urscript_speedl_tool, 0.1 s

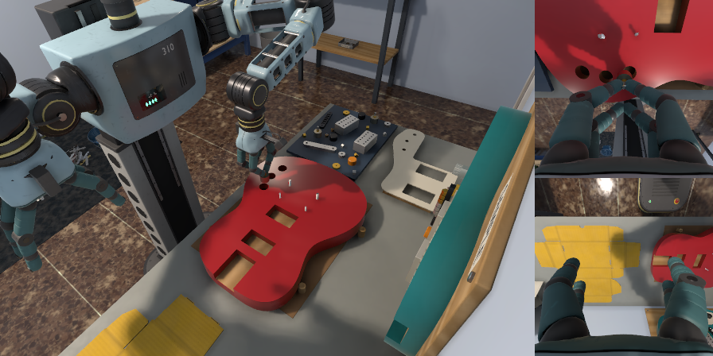R -305 364 297, 0 100 0, 60 0 80, 112, tips 19 -66 131, 19 66 131, -19 66 131, -19 -66 131. L -67 589 631, 1 100 1, -61 1 -79, 1, tips 19 9 131, 19 -8 131, -19 -6 130, -19 6 130. Base. Camera 684, -5 71 71, 100 7 0

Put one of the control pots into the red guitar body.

speedl(in_tool([0.000, 0.000, 0.000, 0.00, 0.00, 0.00]), a=5) # right
rq_move(0) # right
set_thumb([0.000, 0.000, 0.000]) # right
set_index([0.000, 0.000, 0.000]) # right
set_middle([0.000, 0.000, 0.000]) # right
set_ring([0.000, 0.000, 0.000]) # right
speedl(in_tool([0.000, 0.000, 0.000, 0.00, 0.00, 0.00]), a=5) # left
rq_move(255) # left
set_thumb([0.000, 0.000, 0.000]) # left
set_index([0.000, 0.000, 0.000]) # left
set_middle([0.000, 0.000, 0.000]) # left
set_ring([0.000, 0.000, 0.000]) # left
set_base([0.000, 0.000, 0.00])
